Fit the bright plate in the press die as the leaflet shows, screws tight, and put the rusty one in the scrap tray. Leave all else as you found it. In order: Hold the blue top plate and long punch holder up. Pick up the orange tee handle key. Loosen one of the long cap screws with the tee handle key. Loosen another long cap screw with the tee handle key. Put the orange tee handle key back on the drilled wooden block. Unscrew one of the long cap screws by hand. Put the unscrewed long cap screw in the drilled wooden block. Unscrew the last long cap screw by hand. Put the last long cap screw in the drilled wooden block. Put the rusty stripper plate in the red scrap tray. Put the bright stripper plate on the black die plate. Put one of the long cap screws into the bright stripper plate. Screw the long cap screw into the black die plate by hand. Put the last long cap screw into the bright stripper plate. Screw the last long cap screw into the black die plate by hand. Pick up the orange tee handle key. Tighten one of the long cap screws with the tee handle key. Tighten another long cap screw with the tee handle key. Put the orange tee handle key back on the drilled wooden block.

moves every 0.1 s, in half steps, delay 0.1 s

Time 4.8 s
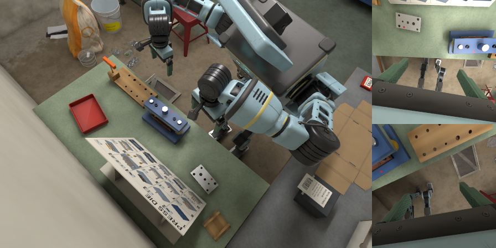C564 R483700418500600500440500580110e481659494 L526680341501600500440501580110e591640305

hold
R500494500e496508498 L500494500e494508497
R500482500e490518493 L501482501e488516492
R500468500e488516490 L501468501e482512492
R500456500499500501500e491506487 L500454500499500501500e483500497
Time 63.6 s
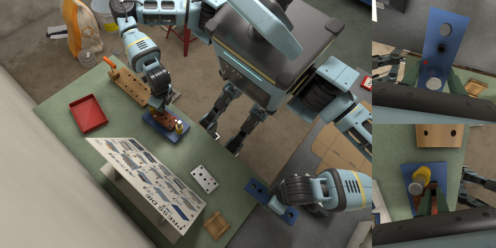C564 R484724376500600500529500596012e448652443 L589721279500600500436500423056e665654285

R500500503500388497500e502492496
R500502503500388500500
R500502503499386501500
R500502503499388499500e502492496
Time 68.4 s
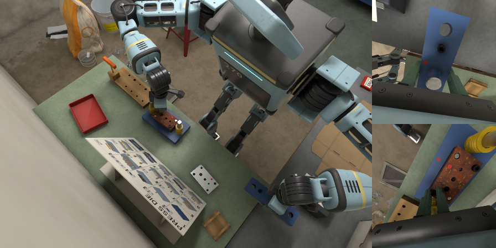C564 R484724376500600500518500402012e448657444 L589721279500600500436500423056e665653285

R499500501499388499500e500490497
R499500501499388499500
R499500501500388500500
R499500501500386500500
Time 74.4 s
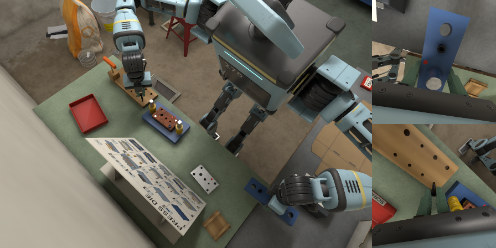C564 R460722392500600500599500516012e451649467 L589721279500600500436500423056e665653285

R500516503
hold
hold
hold
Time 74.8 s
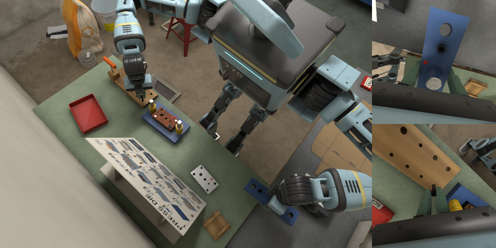C564 R460724392500600500599500516012e451650467 L589721279500600500436500423056e665653285

R500506503
R500512503
R498514504
R498512504
R500508503
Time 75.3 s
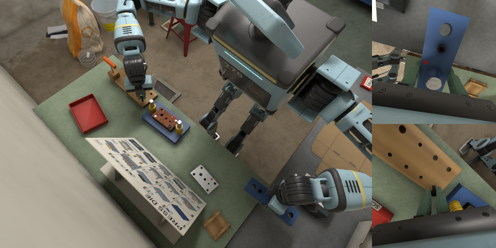C564 R460726392500600500599500516012e451651467 L589721279500600500436500423056e665653285

hold
hold
R500500503497500500512
hold
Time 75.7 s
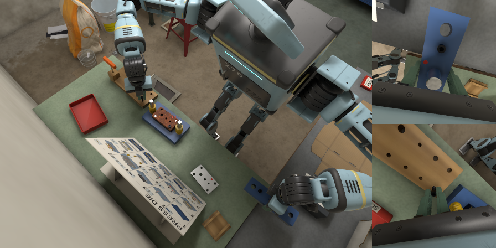C564 R460728392500600500599500516017e451651467 L589721279500600500436500423056e665653285

R500500503500500500500
hold
hold
hold
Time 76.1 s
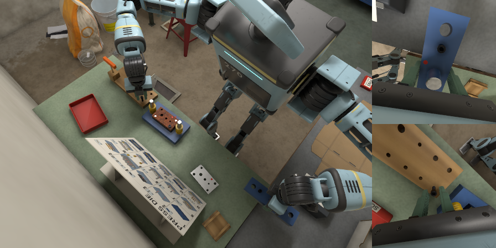C564 R460728392500600500599500516024e451651467 L589721279500600500436500423056e665653285

hold
R500484503
R501466501500502500496
R503440500500516500500
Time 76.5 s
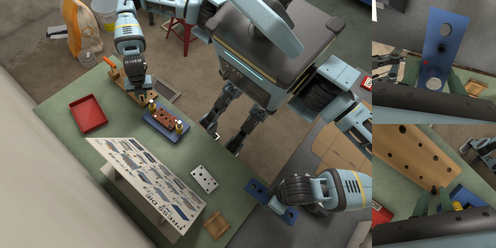C564 R460724392500600500599500515020e451650467 L589721279500600500436500423056e665653285

R504420496500532500500e503466506
R515412484500558500500e499460490
R529420470500580500500e497462467
R544446454500586500500e494468446
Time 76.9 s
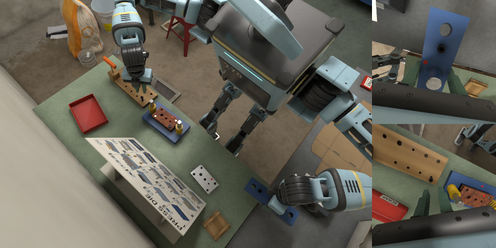C564 R463706388500600500596500474020e451643465 L589721279500600500436500423056e665654285

R553474443500586500500e491470426
R556500440500588500500e493482413
R556514437500588500500e496486411
R556526440500588500500e501490409
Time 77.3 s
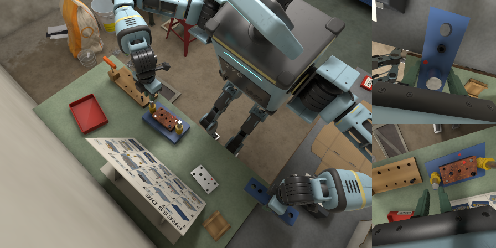C564 R475705374500600500560500420020e450638447 L589721279500600500436500423056e665654285

R557532438500590500500
R556538440499590501500
R555540441499592501500
R549534447499584501500
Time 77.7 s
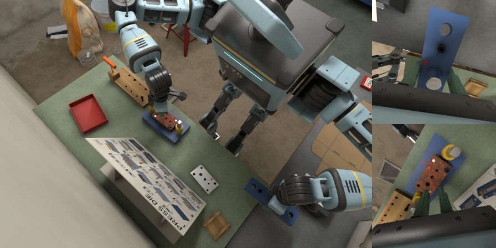C564 R487712362499600501505501400020e451638431 L589721279500600500436500423056e665654285

R537524463499562499500e516506441
R522512480499538499500
hold
R501498501
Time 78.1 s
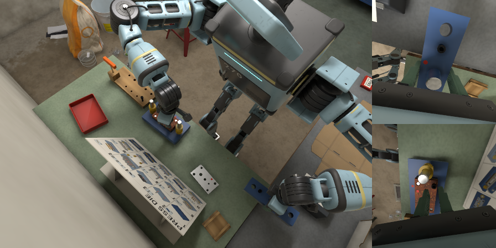C564 R494716354500600501464500407020e454639418 L589721279500600500436500423056e665654285

hold
R500500503500500500500
R500500503500502500500
R500504503500508500500
R500508503500514500500
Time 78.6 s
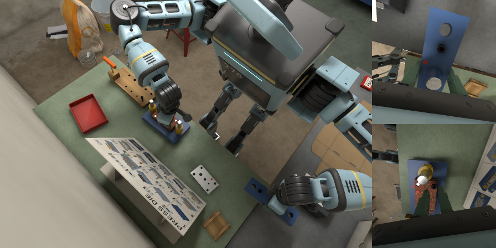C564 R494716354500600500464500407020e454639418 L589721279500600500436500423056e665654285

R500512503499524501500
R500516503499532501500
R501520504500530500500
R500520503500522500500
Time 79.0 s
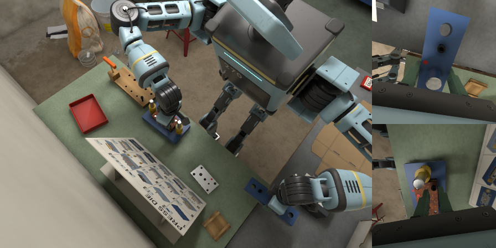C564 R494720355499600500446500416020e454641417 L589721279500600500436500423056e665654285

R500520503
R500518503
R498510504
hold
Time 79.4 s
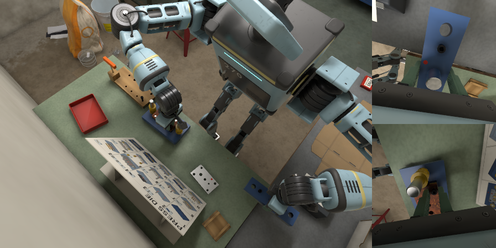C564 R494723355500600501440500420020e454643416 L589721279500600500436500423056e665654285

R500498503499502499500
hold
R500500503500500500500
R500500503500484500488
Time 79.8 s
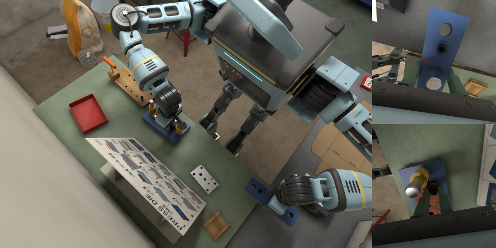C564 R494724355500600500439500421020e454644417 L589721279500600500436500423056e665654285

R500500503500440500500e501496499
R500498503500402500500
R500498503500388500500
R500498503499384499500e501498499
